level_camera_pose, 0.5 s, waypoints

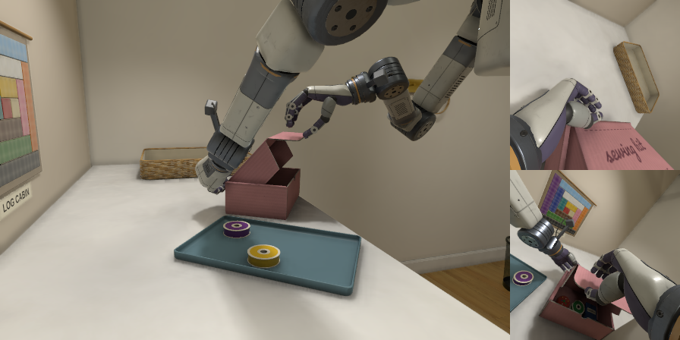R 105 52 760, -52 85 5, -83 -52 22, 31, tips 15 25 124, 21 71 125, 4 69 125, -12 70 122, -28 72 109. L -76 165 809, 33 27 90, 86 -47 -18, 5, tips 15 -37 125, 21 -57 125, 4 -56 125, -12 -57 121, -29 -56 109. Base. Camera 265, 0 20 98, 100 -1 0
R526513440448585505417448522031t500500500i500500500m500500500r500500500l500500500 L481541452533527590586453482005t500500500i500500500m500500500r500500500l500500500 B500500500

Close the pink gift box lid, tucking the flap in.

R523506441449585489416453526065t500482500i500516500m500517500r500517500l501515500 L481541452533527590586453482004i500500499l501497501
